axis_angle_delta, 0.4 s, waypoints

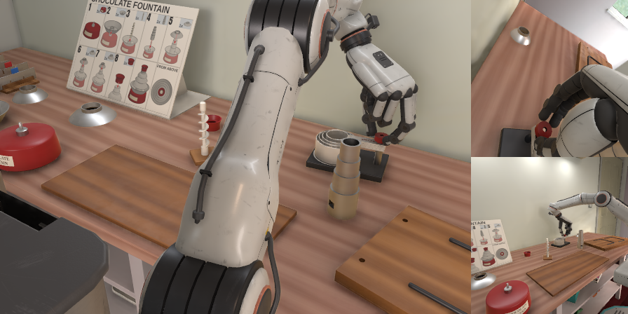R 720 -1 98, 1 -1 -100, -29 -96 1, 26, tips 21 41 177, 33 89 178, 9 88 177, -14 61 79, -31 59 72. Base. Camera -211 -209 553, 73 46 -50, 53 -84 0

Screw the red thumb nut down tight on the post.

position: -0.1 0.1 -0.2; rotation: 0.38 0.66 -0.65 1.4; gripper: 3.2; thumb: 0.1 -0.1 -0.1; index: 0.0 0.4 0.0; middle: 0.0 0.5 0.0; ring: 0.0 -0.1 0.2; little: 0.0 -0.1 0.2
base: 0.0 0.0 0.0
